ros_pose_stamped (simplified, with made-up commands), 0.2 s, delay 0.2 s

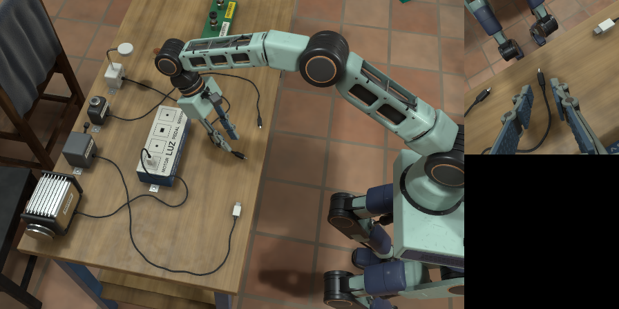R 548 -75 63, -49 16 -86, 32 95 0, 32. Base. Camera 412 605 1107, 10 -52 -85, -99 -17 -1
pose: {position: {x: 0.5477, y: -0.0746, z: 0.0634}, orientation: {x: -0.158, y: -0.951, z: -0.042, w: 0.264}}
gripper: {position: 0.0319}
base: {forward: 0.0000, left: 0.0000, turn_left: 0.000}

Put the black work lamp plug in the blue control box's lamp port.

pose: {position: {x: 0.5347, y: -0.0704, z: 0.0419}, orientation: {x: -0.156, y: -0.942, z: -0.049, w: 0.293}}
base: {forward: -0.0001, left: -0.0001, turn_left: 0.000}
